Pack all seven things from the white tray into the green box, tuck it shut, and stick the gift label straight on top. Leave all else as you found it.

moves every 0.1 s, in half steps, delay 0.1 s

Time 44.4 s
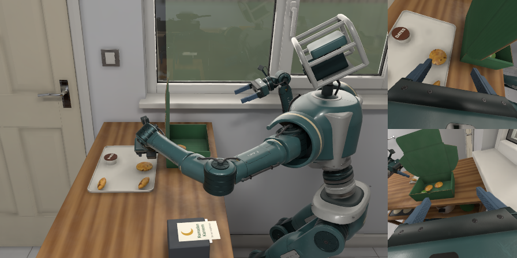C525 R551643645408537486485500599110e628693647 L458669552501568573600498501094e516635464

L446526534515510504500
L473526524512508502500
L492516513
hold
L500500502
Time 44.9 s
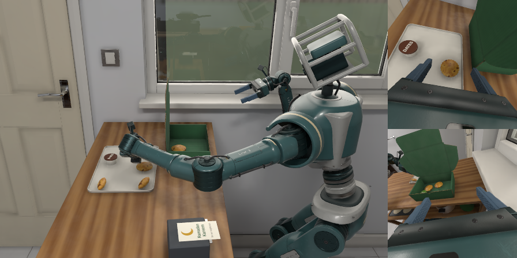C525 R551643645408537486485500599110e628693647 L451674557504561579600500495094e511639473

hold
L500502502500500500497
L501510506
L500520514498504500497
L499532524498506500497
L498542533498506500497
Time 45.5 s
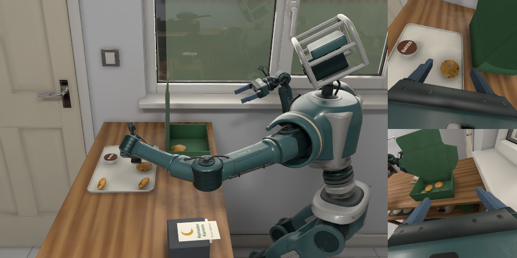C525 R551642645408537486485500599110e628693647 L451676559505562579600500494090e510640474

L496548529498506500497
L495546521498504500497
L496538513498502500497
L493528507500500500497
L486514502
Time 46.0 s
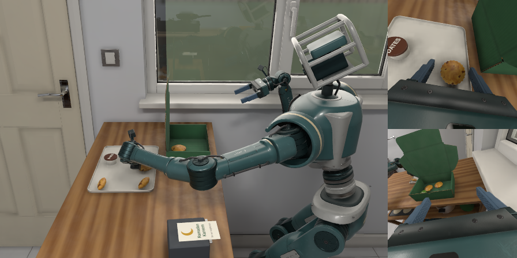C525 R551643645408537486485500599110e628693647 L450687565508563577599500490082e508645481

L480508499
L488508500
L500510500
L506508501
hold
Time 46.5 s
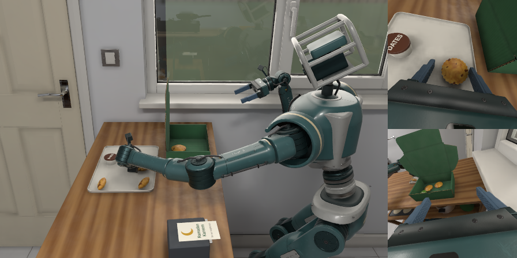C525 R551643645408537486485500599110e628693647 L447690565508563577599500490081e507646484

hold
L500500500500500500497
hold
L500500500500500500497
hold
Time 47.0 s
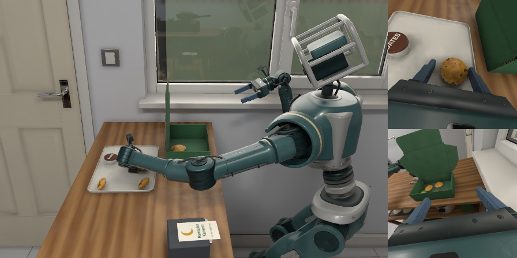C525 R551643645408537486485500599110e628693647 L448690565508563577599500490078e507646484

L500500500500500500497
hold
L500500500500500500497
hold
L500500500500500500497
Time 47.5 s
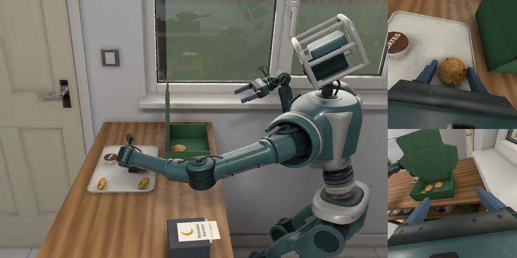C525 R551643645408537486485500599110e628693647 L448690565508563577599500490069e507646484

hold
L500500500500500500497
hold
L500500500500500500497
hold
L500498500
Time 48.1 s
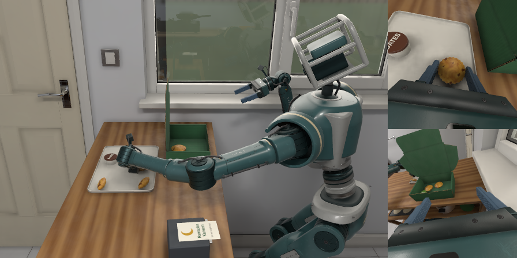C525 R551643645408537486485500599110e628693647 L448690565508563577599500490062e507646484

L500490500500500500497
L500480500
L500466498
L500458498500500500497
L500460500
